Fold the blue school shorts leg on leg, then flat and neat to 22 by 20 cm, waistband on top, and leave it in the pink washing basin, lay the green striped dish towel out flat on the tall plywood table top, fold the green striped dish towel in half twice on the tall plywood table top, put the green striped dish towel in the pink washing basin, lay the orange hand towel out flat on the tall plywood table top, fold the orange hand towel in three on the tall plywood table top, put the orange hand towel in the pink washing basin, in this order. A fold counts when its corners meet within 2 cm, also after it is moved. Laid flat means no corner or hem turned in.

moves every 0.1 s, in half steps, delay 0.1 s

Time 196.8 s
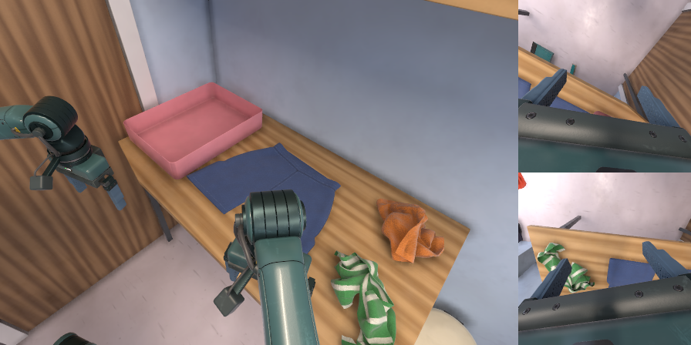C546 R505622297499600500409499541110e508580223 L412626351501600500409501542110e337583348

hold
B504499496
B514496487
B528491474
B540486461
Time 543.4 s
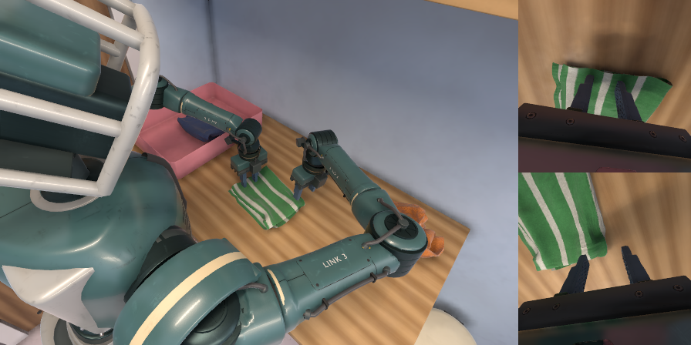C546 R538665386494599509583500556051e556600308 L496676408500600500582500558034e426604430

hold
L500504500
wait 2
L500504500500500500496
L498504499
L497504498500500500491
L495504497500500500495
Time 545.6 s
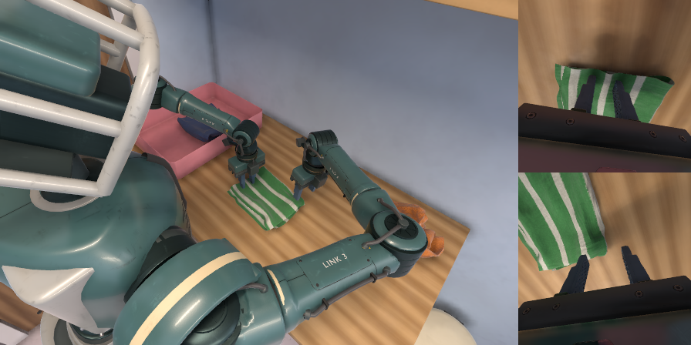C546 R538665386494599509583500556051e556600308 L494676406500600500582500558032e424604430

L494504499500498500504
L493506496
L495504497
hold
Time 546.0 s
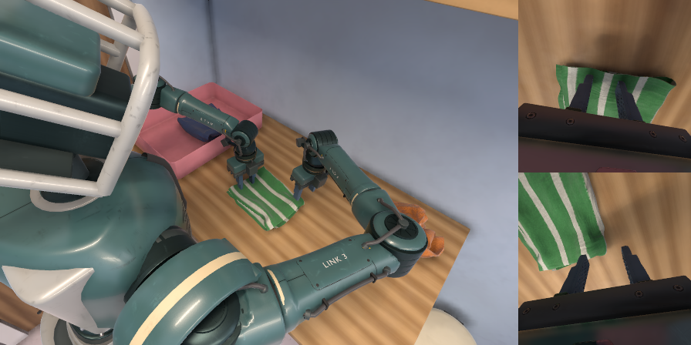C546 R538665386494599509583500556051e556600308 L493676406500600500581499558036e424604430

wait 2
L500490500
L497480501499500502503
L499476502
L502478504500500500504
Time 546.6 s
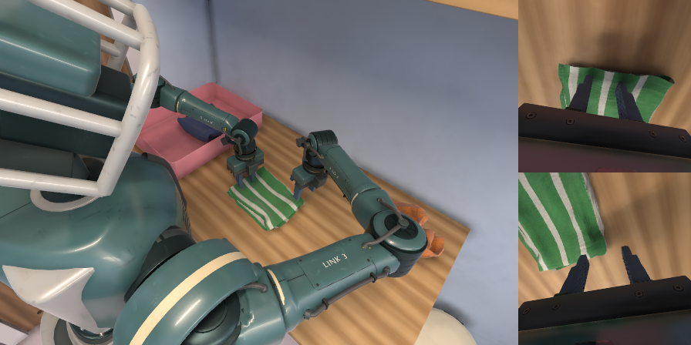C546 R538665386494599509583500556051e556600308 L493674406500600500581500558039e423602430

L509480505498500499500
L511482509
L516486512498500499500
L521488515498498499505
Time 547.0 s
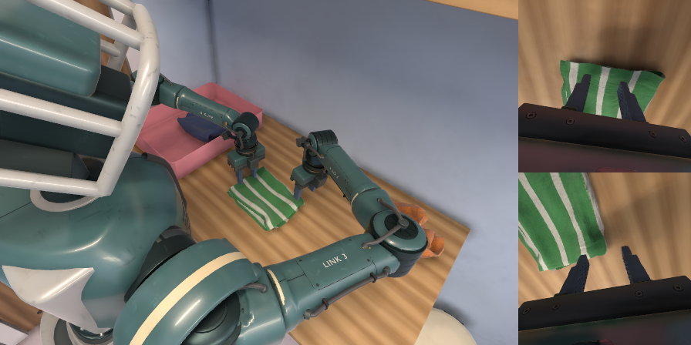C546 R538665386494599509583500556051e556600308 L495670407500600499581500558042e424601431

L525492520498498499500
L531494523498498499503
L532496524
L529498522498500499500
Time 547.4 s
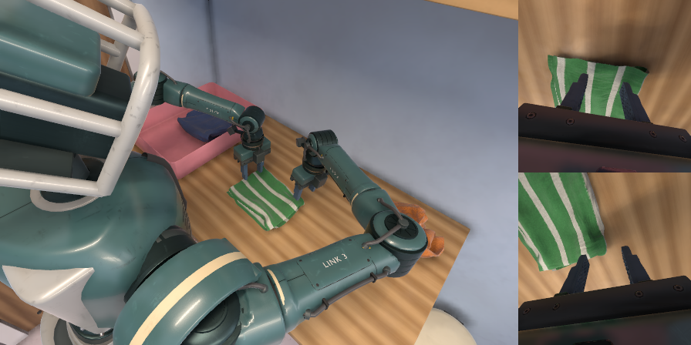C546 R538665386494599509583500556051e556600308 L500668412501600498581501559050e428601429

L517498515
L507500504
hold
hold
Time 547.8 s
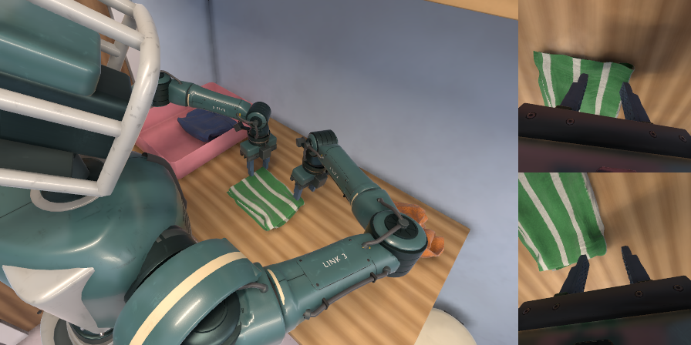C546 R538665386494599509583500556051e556600308 L504668414501600497581501559050e429601429

R497508501498496503497 L515502509497496501497
R495516504498490508495 L528504519493492503496
R494522506497486510500 L536506522492492505500
R493520503498488508500 L534506521494494506500
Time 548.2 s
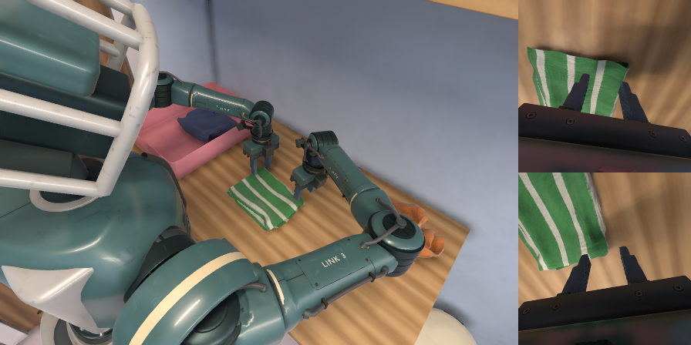C546 R538667386490599507580504560046e555602309 L507668416500600494578504562046e434602427

R495512501498492503500 L521504512496496502500
L509500505
hold
hold
